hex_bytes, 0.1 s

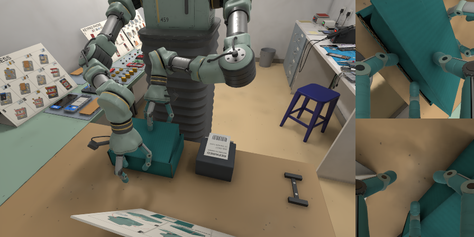R -169 494 385, 2 98 -18, 26 17 95, 65, tips 0 -40 146, 35 21 147, -34 21 147. L -106 451 550, -14 85 -50, -23 -52 -82, 60, tips 0 40 147, 31 -19 146, -31 -19 145. Base. Camera 555, -3 61 79, 100 4 0

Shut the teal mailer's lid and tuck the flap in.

8008008008008008008928008008008008008008008008008027ED7F68A8804804ABB800800800800800800800800800800800800
